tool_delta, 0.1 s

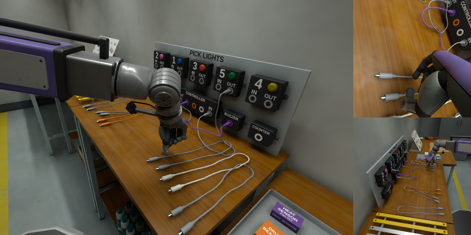R -5 344 438, 4 97 -24, 17 23 96, 6, tips 18 30 104, 18 66 105, 6 36 87, -9 31 78, -18 32 70. Base. Camera 390, 3 46 89, 100 -6 0

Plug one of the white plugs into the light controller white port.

R487485506497503468499t500500500i500500500m500500500r500500499l500500500 B500500500
